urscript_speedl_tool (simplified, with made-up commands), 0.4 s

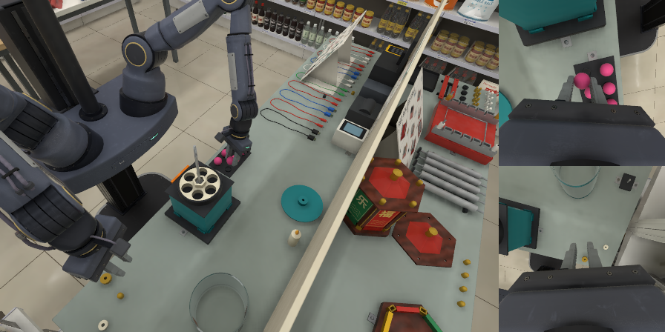R -236 612 179, 20 98 -5, -23 -1 -97, 20. L -14 788 622, -16 98 -13, -63 0 78, 30. Base. Camera 865, 5 80 60, 100 -7 0

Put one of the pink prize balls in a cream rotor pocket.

right: speedl(in_tool([0.000, 0.000, 0.000, 0.00, 0.00, 0.00]), a=5)
right: rq_move(209)
left: speedl(in_tool([-0.019, -0.201, -0.115, -0.03, 0.00, 0.13]), a=5)
left: rq_move(255)
set_base([0.000, 0.000, 0.000])
